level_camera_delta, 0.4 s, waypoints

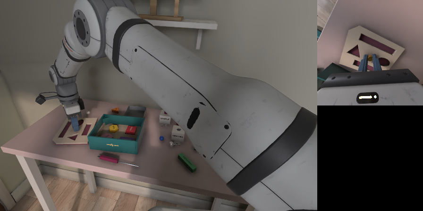R -320 445 576, -1 100 0, -56 0 83, 14. Base. Camera 468, 2 50 87, 100 -4 0

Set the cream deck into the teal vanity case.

R516420497500546500495 B500500500
